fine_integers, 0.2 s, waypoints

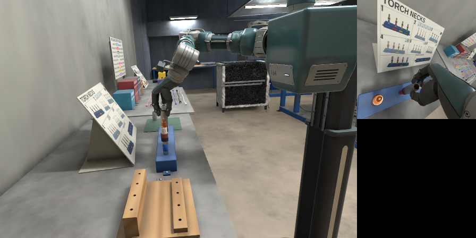R 476 -121 974, 0 3 -100, 73 -69 -2, 19, tips 14 28 124, 24 61 126, 6 62 125, -10 43 56, -22 42 51. Base. Camera 471 667 1180, -6 -96 -29, -100 8 -5
47555,-12088,97351,-28620,-12325,-214,1879,1371,2753,12417,2415,6082,12553,577,6181,12531,-990,4323,5583,-2178,4177,5081,0,0,0

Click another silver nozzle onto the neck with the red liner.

47549,-12093,97502,-28611,-12318,-194,2168,1372,2607,12368,2413,6282,12509,578,6429,12479,-1037,4289,5591,-2141,4180,5091,6,-3,3
